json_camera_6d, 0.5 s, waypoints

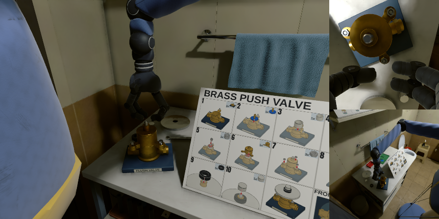R -59 34 763, 4 91 41, -90 -14 41, 22, tips 0 -24 158, 15 21 160, -15 21 160. Camera 1276, -4 -91 -42
{"arm": {"position": [-0.059, 0.034, 0.763], "rotation": [-0.428, 0.387, -0.817, -0.903, -0.142, 0.406], "gripper": 0.022, "thumb": [0.000, -0.024, 0.158], "index": [0.015, 0.021, 0.160], "middle": [-0.015, 0.021, 0.160]}}

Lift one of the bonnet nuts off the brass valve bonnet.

{"arm": {"position": [-0.057, 0.051, 0.769], "rotation": [-0.672, 0.331, -0.662, -0.739, -0.246, 0.627], "gripper": 0.021, "thumb": [0.000, -0.023, 0.158], "index": [0.015, 0.021, 0.161], "middle": [-0.015, 0.021, 0.160]}}
